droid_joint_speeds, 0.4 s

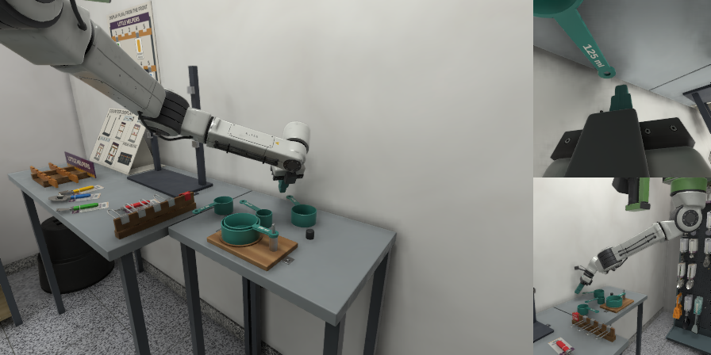R joints -55 62 104 78 149 83 -111, 899 283 57, 15 54 -83, -96 28 0, 0. Torso joints 526. Base. Camera 415 -465 388, 47 83 -32, 87 -50 -1

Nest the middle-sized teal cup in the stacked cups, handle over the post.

[0.08, 0.04, -0.10, 0.32, -0.08, 0.38, -0.22, 0.68, 0.000, 0.000, 0.000, 0.000]
